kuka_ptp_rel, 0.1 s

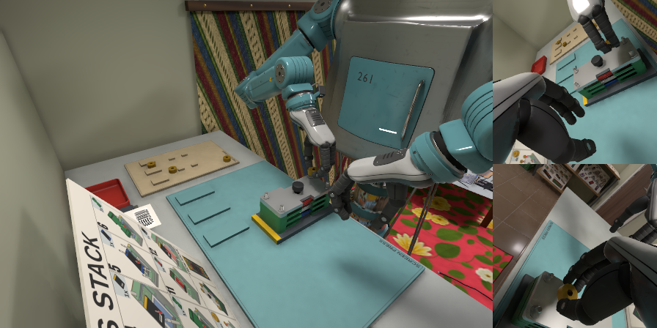R joints 47 27 -59 127 53 -79 1, 333 0 126, 1 0 -100, 21 98 0, 18, tips 15 29 124, 24 63 125, 6 63 125. L joints 35 43 -27 120 73 -83 -23, 414 171 152, 0 0 -100, -34 94 0, 33, tips 15 -23 125, 24 -71 126, 7 -71 125. Torso joints 321. Base. Camera 752 323 443, -49 -70 -52, -82 57 0

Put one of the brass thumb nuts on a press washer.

R: PTP_REL {A1 -0.24, A2 -0.71, A3 -0.93, A4 -0.50, A5 -0.09, A6 0.50, A7 -1.14}
R: GRIP(3.7)
L: PTP_REL {A1 0.02, A2 -0.02, A3 -0.03, A4 0.03, A5 -0.04, A6 -0.02, A7 0.05}
